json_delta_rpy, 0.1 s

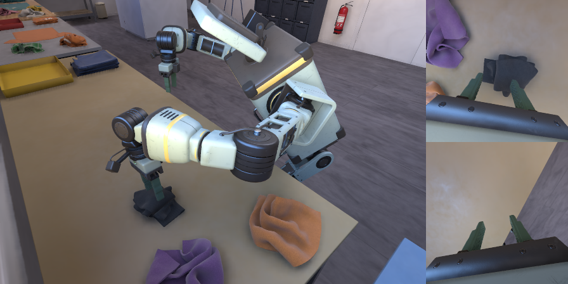R 469 -200 134, 1 0 -100, -45 -89 -1, 54. L 546 383 87, -12 21 -97, 49 -84 -25, 60. Base. Camera 461 872 626, -14 -78 -61, -98 17 0

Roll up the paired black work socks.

{"left": {"position": {"x": 2.9, "y": -5.3, "z": 2.4}, "rotation": {"roll": 1.5, "pitch": 1.3, "yaw": 0.0}, "grip": 0.58}}
